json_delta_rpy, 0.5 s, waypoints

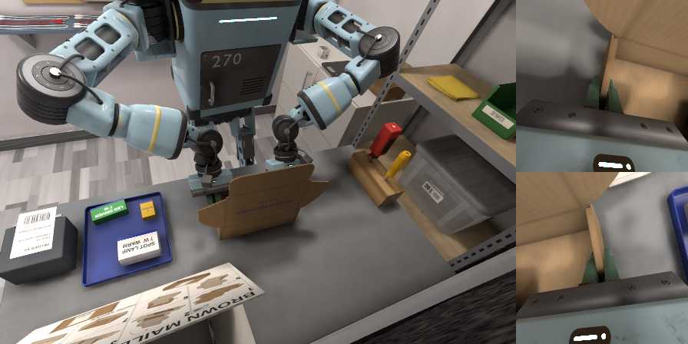R 442 -218 36, 53 -6 -85, -12 -99 0, 9. L 470 1 41, 53 -7 -85, -11 -99 1, 10. Base. Camera 793 -343 673, -53 37 -76, 44 89 12

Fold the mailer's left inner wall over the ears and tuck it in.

{"right": {"position": {"x": 0.1, "y": 0.3, "z": -0.1}, "rotation": {"roll": 0.2, "pitch": 0.1, "yaw": 0.2}, "grip": 0.00}, "left": {"position": {"x": 0.7, "y": 0.1, "z": -7.5}, "rotation": {"roll": 0.3, "pitch": 0.5, "yaw": 0.3}, "grip": 0.07}}
